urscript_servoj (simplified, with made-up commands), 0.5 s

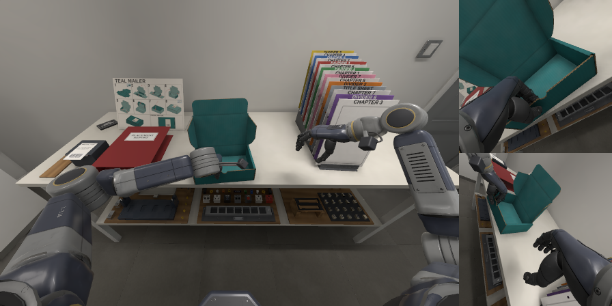R joints 61 71 -50 88 89 -86 -27, 524 -280 971, 12 13 -98, 68 71 17, 60, tips 15 10 124, 21 85 126, 4 85 125, -13 85 122, -28 87 109. L joints 26 78 -86 102 39 -85 75, 525 50 853, 7 0 -100, -100 0 -7, 0, tips 15 -39 124, 20 -52 126, 4 -51 124, -12 -50 121, -27 -49 109. Torso joints 459. Base. Head 0 41. Camera 118 -1 1329, 75 0 -66, 0 -100 0
right: servoj([1.0596, 1.2395, -0.8683, 1.5373, 1.5527, -1.4953, -0.4707])
right: rq_move(95)
right: set_thumb([0.015, 0.010, 0.124])
right: set_index([0.021, 0.085, 0.126])
right: set_middle([0.004, 0.085, 0.125])
right: set_ring([-0.013, 0.085, 0.122])
right: set_little([-0.028, 0.087, 0.109])
left: servoj([0.4566, 1.3672, -1.5054, 1.7786, 0.6886, -1.4824, 1.3029])
left: rq_move(255)
left: set_thumb([0.015, -0.039, 0.124])
left: set_index([0.020, -0.052, 0.126])
left: set_middle([0.004, -0.051, 0.124])
left: set_ring([-0.012, -0.050, 0.121])
left: set_little([-0.027, -0.049, 0.109])
set_torso([0.459])
set_base([0.000, 0.000, 0.0000])
set_head([0.0039, 0.7178])

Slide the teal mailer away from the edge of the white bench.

right: set_index([0.021, 0.085, 0.125])
left: servoj([0.5640, 1.3765, -1.4850, 1.6307, 0.7507, -1.3047, 1.0956])
left: set_thumb([0.017, -0.057, 0.116])
left: set_index([0.020, -0.039, 0.121])
left: set_middle([0.004, -0.048, 0.122])
left: set_ring([-0.012, -0.049, 0.121])
left: set_little([-0.027, -0.049, 0.110])
set_base([0.000, 0.000, 0.0006])
